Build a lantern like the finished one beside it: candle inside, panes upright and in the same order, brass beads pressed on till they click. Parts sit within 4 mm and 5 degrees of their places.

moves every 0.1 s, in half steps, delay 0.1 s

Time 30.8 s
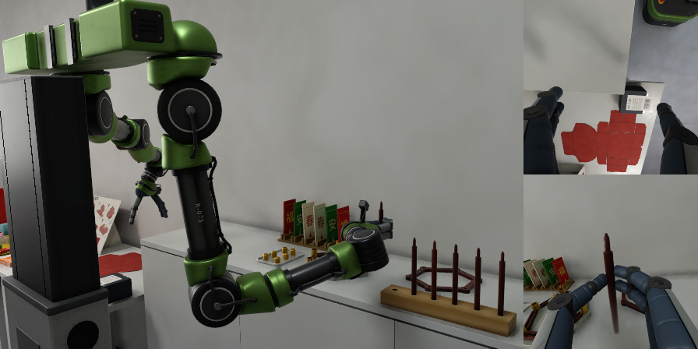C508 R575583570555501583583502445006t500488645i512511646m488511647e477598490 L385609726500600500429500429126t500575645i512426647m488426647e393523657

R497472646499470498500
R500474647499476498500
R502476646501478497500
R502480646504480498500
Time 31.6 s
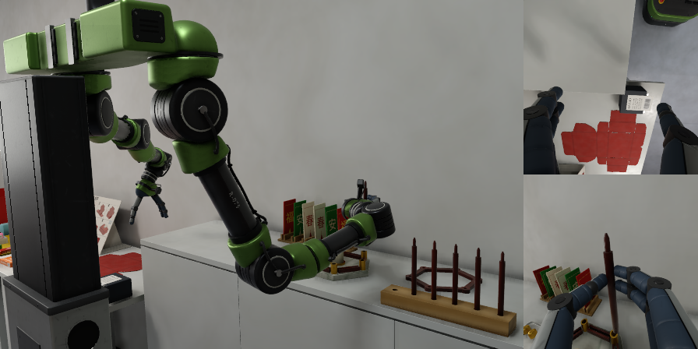C508 R576578616535500594594501465006t500488645i512511646m488511647e501589510 L385609726500600500429500429126t500575645i512426647m488426647e393523657

R500530533
R499526512497500499500
hold
hold
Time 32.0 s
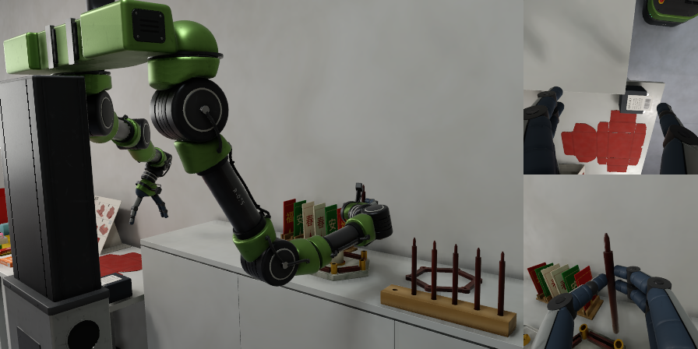C508 R576582621535502594594500465006t500488645i512511646m488511647e502588513 L385609726500600500429500429126t500575645i512426647m488426647e393523657

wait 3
R500498496
hold
hold
R502512495
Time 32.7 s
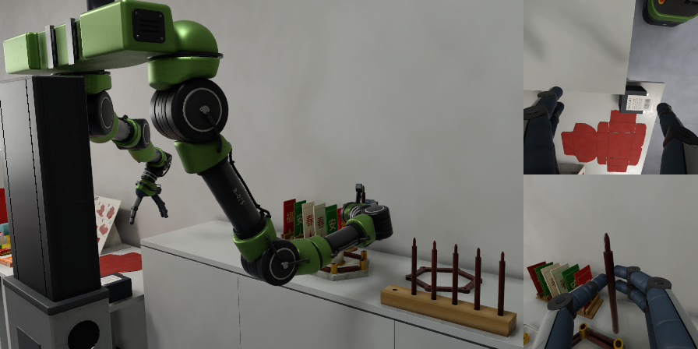C508 R576582621534502594594500466006t500488645i512511646m488511647e502588513 L385609726500600500429500429126t500575645i512426647m488426647e393523657

R502526495498500501500
R502536495
R500538496
R500534496
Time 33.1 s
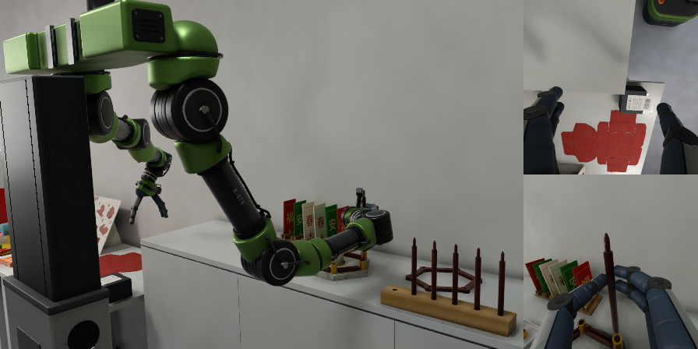C508 R576587621534503594594500466006t500488645i512511646m488511647e502588512 L385609726500600500429500429126t500575645i512426647m488426647e393523657

R500528496
R500522496
R501516497
R499510498
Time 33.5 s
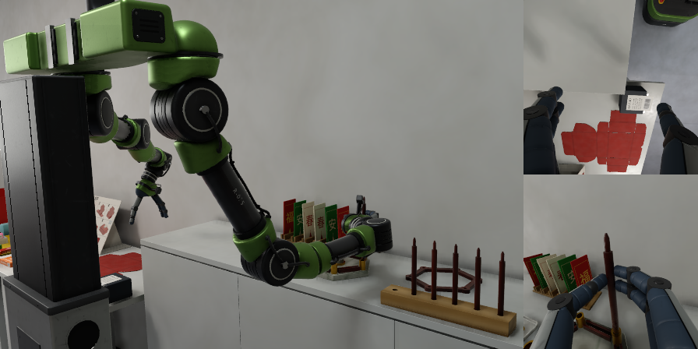C508 R576592621534503594594500466006t500488645i512511646m488511647e502588512 L385609726500600500429500429126t500575645i512426647m488426647e393523657

R499504498
hold
hold
hold
R500516496t500515493m500485493
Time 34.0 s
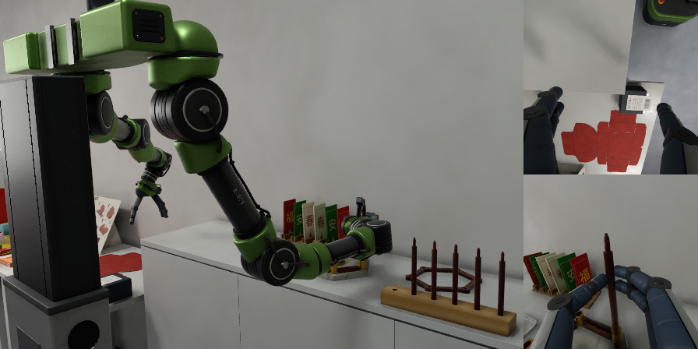C508 R576592621534503594594500466006t500488645i512511646m488511647e502588513 L385609726500600500429500429126t500575645i512426647m488426647e393523657

R500530496
R500536496
R500530496
hold
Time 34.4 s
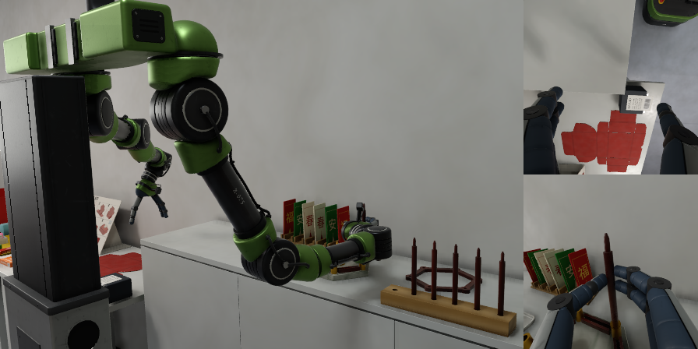C508 R576597621534503594594500466006t500488645i512511646m488511647e503587513 L385609726500600500429500429126t500575645i512426647m488426647e393523657

hold
hold
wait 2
Rt500508497i500493498m500492497
Rt500499500i500499500m500499500
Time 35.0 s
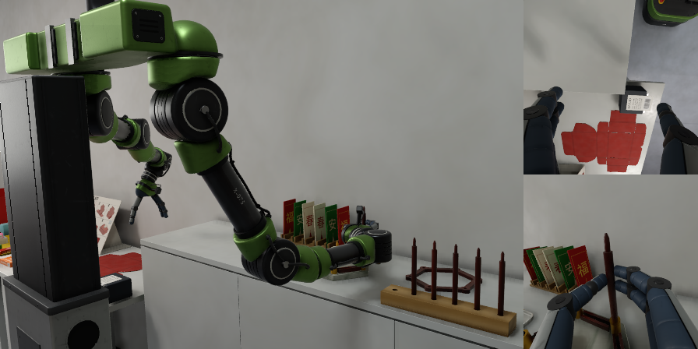C508 R576598621534503594594500466006t500488645i512511646m488511647e503587513 L385609726500600500429500429126t500575645i512426647m488426647e393523657

Rt500499500i500502500m500501500
Rt500498500i500503500m500503500
Rt500497500i500504500m500504500
Rt500492500i500507500m500508500
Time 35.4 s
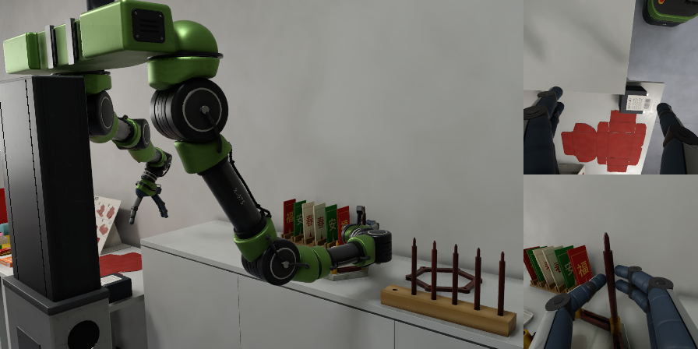C508 R576599621534503594594500466012t500485645i512514647m488514647e503587513 L385609726500600500429500429126t500575645i512426647m488426647e393523657

Rt500491500i500509500m500510500
Rt500493500
Rt500496500i500505500
hold
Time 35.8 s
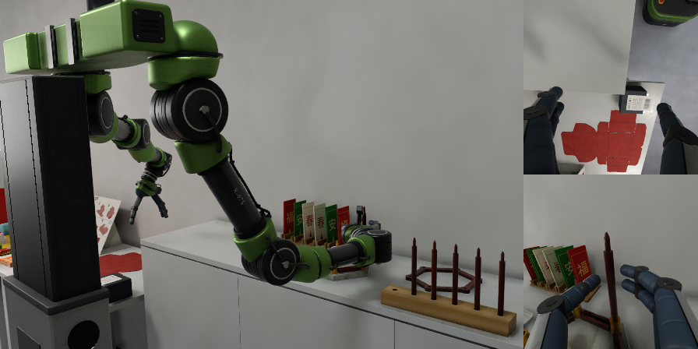C508 R576599621534503594594500466030t500476645i512523647m488523647e503587513 L385609726500600500429500429126t500575645i512426647m488426647e393523657

hold
hold
hold
hold
